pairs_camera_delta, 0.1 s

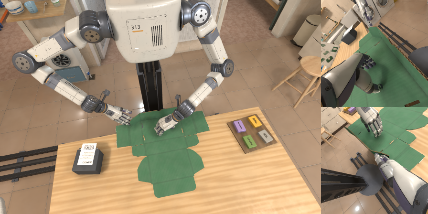R -228 7 1095, 25 -23 94, 69 73 -1, 29, tips 55 104 74, 26 143 97, 4 153 103, -17 145 97, -39 122 87. L 30 125 1060, 3 57 82, 98 -17 8, 64, tips 14 -6 124, 21 -84 125, 4 -85 124, -12 -86 122, -27 -89 109. Base. Camera 1762, -4 -56 -82

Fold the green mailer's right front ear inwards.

R: position x=+17 y=+18 z=-13 rotation rx=-0.1 ry=+0.1 rz=+0.1 grip=+1 thumb thumb_x=+0 thumb_y=+0 thumb_z=+0 index index_x=+0 index_y=+0 index_z=+0 middle middle_x=+0 middle_y=+1 middle_z=-1 little little_x=-1 little_y=+2 little_z=-3 | L: position x=+2 y=+3 z=+9 rotation rx=+0.4 ry=+0.1 rz=-0.1 grip=-2 thumb thumb_x=+1 thumb_y=-3 thumb_z=+0 index index_x=+0 index_y=-1 index_z=+0 middle middle_x=+0 middle_y=+0 middle_z=+0 ring ring_x=+0 ring_y=+0 ring_z=+0 little little_x=+0 little_y=+0 little_z=+0 | base forward=+0 left=+0 turn_left=+0.0
